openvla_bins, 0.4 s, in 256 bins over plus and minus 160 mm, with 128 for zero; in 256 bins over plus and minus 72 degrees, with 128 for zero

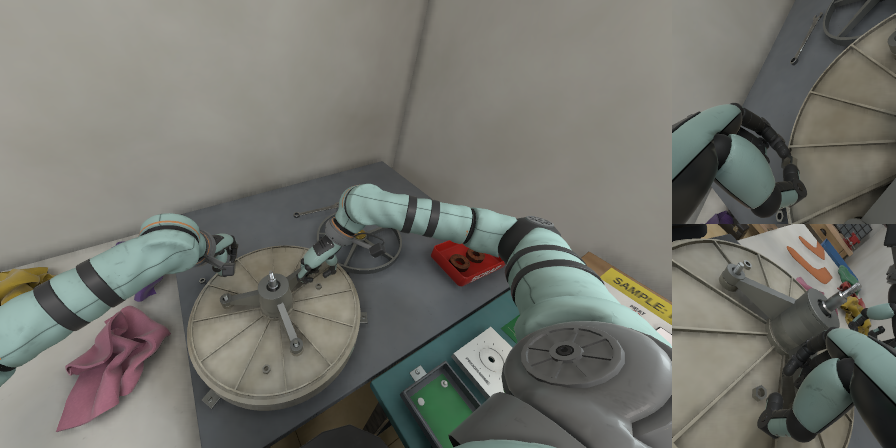R -41 123 582, -4 73 68, -92 24 -32, 12, tips 15 22 90, 15 57 92, 5 36 61. L -234 93 575, -4 73 68, -6 68 -73, 3, tips 15 -27 91, 16 -48 92, 5 -38 53. Base. Head -30 38. Camera 561, 4 -73 -68

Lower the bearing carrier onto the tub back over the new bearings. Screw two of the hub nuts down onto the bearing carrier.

129 124 124 128 128 128 37 128 128 128 128 128 128 128 128 128 128 128 128 128 128 128 0 128 128 128 128 128 128 128 128 128 128 128 128 128 128
